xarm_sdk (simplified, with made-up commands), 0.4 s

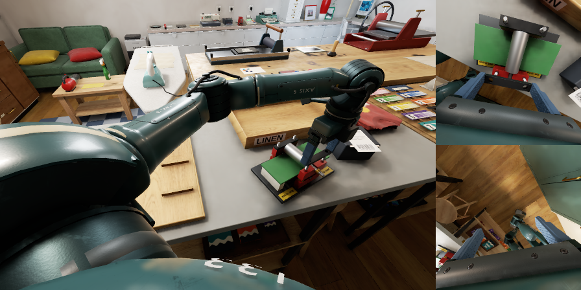R 319 -362 1093, -2 0 -100, -85 -53 2, 110. L 542 82 975, -3 1 -100, 94 -33 -3, 95. Base. Head 41 42. Camera 92 55 1329, 56 49 -67, 66 -75 0
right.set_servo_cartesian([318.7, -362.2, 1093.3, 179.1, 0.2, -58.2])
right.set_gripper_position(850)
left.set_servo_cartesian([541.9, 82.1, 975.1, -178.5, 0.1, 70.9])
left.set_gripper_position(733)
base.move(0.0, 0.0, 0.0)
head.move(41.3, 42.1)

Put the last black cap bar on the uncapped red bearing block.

right.set_servo_cartesian([318.5, -361.7, 1093.4, 179.1, 0.3, -58.2])
left.set_servo_cartesian([543.7, 77.1, 975.1, -178.8, 0.3, 71.1])
left.set_gripper_position(687)
